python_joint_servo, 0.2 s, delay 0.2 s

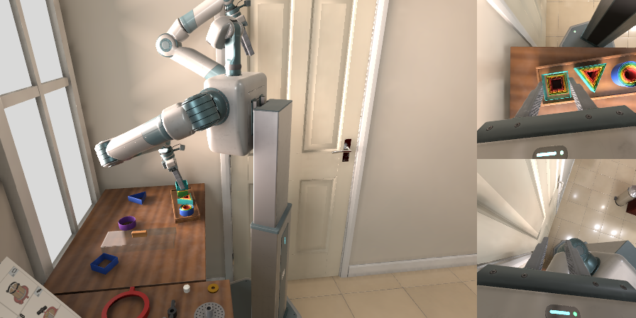R joints 114 -14 12 126 15 97 -16, 108 -315 735, -32 -26 -91, -63 77 0, 41. L joints 66 11 -99 100 -103 71 -52, 413 -93 81, -23 -18 -96, -62 78 0, 60. Torso joints 917. Base. Camera -437 1117 807, 36 -85 -38, -92 -39 -2
right.servo_j([1.995, -0.238, 0.217, 2.193, 0.254, 1.698, -0.276])
right.gripper.move(0.041)
left.servo_j([1.149, 0.185, -1.727, 1.744, -1.791, 1.233, -0.902])
left.gripper.move(0.060)
torso.move(0.917)
base.move(0.000, 0.000, 0.000)

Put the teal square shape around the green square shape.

left.servo_j([1.111, 0.178, -1.747, 1.697, -1.820, 1.203, -0.925])
left.gripper.move(0.057)
